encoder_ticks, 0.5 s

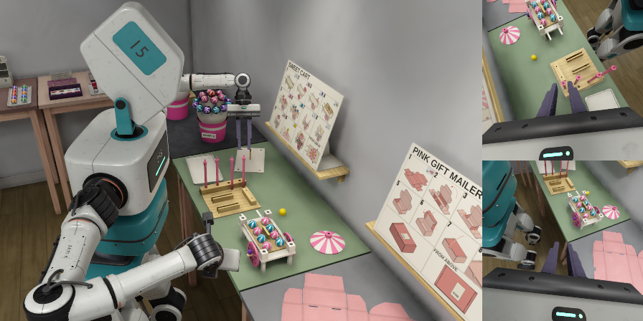R joints 116 84 -115 125 -55 63 -55, 346 -200 212, 3 65 -76, 100 -4 0, 20. L joints 80 97 -77 93 120 -90 -85, 347 473 191, 7 -47 -88, -99 -16 0, 26. Torso joints 373. Base. Camera 481 -1050 1054, -8 85 -52, 99 10 1
3367,3005,743,3475,1418,2768,1426,20,2956,3156,1169,3104,3409,1023,1087,26,373,0,0,2048

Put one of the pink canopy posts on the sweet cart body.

3367,3004,743,3474,1417,2768,1426,20,2917,3151,1120,3065,3434,1076,997,26,373,0,0,2048
